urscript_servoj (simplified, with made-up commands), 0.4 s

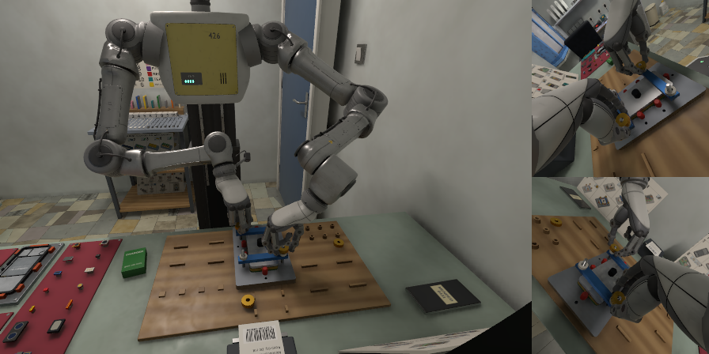R joints 33 16 -77 108 0 -84 72, 466 86 80, 0 0 -100, 95 31 0, 24, tips 15 29 135, 27 68 136, 6 70 135, -11 44 70. L joints 42 50 -58 96 91 -56 -54, 577 189 78, 1 1 -100, 6 100 1, 24, tips 15 -30 134, 26 -70 136, 6 -70 136, -11 -44 69. Torso joints 841. Base. Camera 1088 63 544, -88 14 -45, 15 99 1
right: servoj([0.5763, 0.2739, -1.3465, 1.8898, -0.0058, -1.4746, 1.2597])
right: rq_move(196)
right: set_thumb([0.015, 0.029, 0.135])
right: set_index([0.027, 0.068, 0.136])
right: set_middle([0.006, 0.070, 0.135])
right: set_ring([-0.011, 0.044, 0.070])
left: servoj([0.7358, 0.8687, -1.0139, 1.6776, 1.5950, -0.9837, -0.9446])
left: rq_move(197)
left: set_thumb([0.015, -0.030, 0.134])
left: set_index([0.026, -0.070, 0.136])
left: set_middle([0.006, -0.070, 0.136])
left: set_ring([-0.011, -0.044, 0.069])
set_torso([0.841])
set_base([0.000, 0.000, 0.0000])

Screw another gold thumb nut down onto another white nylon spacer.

right: servoj([0.8682, 0.5033, -1.5187, 1.9204, 0.4965, -0.8455, 0.6265])
right: rq_move(186)
right: set_thumb([0.015, 0.027, 0.134])
right: set_index([0.026, 0.070, 0.136])
right: set_middle([0.006, 0.072, 0.135])
right: set_ring([-0.011, 0.044, 0.069])
left: servoj([0.4137, 0.7952, -0.8293, 1.9097, 0.7078, -0.9199, 0.2058])
left: rq_move(189)
left: set_thumb([0.015, -0.029, 0.134])
left: set_index([0.026, -0.072, 0.135])
left: set_middle([0.006, -0.072, 0.135])
set_torso([0.842])
set_base([0.000, 0.000, -0.0004])
